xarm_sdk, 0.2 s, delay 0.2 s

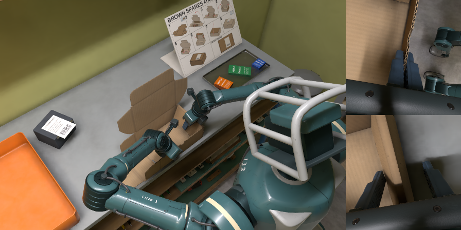R 492 -92 34, 29 3 -96, 2 -100 -2, 60. L 416 50 54, 2 -51 -86, -100 -4 0, 3. Base. Camera -92 493 1131, 48 -39 -79, -63 -78 1
right.set_servo_cartesian([491.6, -91.5, 34.0, -178.7, -16.9, 1.0])
right.set_gripper_position(464)
left.set_servo_cartesian([416.2, 50.2, 54.2, 179.7, -30.7, -87.6])
left.set_gripper_position(21)
base.move(0.0, 0.0, 0.0)

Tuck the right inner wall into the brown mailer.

right.set_servo_cartesian([492.7, -92.1, 28.8, -178.8, -15.5, 1.4])
right.set_gripper_position(53)
left.set_servo_cartesian([415.9, 49.5, 48.2, 179.2, -30.4, -87.5])
left.set_gripper_position(0)
base.move(0.0, 0.2, 0.0)
